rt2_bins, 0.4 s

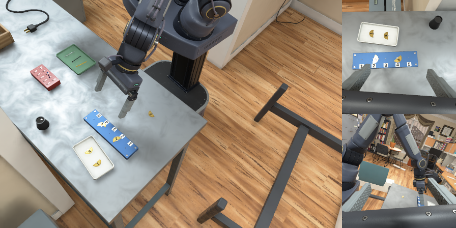R 403 -88 322, -21 98 -7, 89 22 40, 110. L 556 256 112, 49 -2 -87, -4 -100 0, 110. Camera 797 660 791, -43 -32 -85, -72 69 11

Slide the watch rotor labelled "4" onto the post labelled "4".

1 128 128 128 128 128 128 0 128 128 128 128 128 128 1
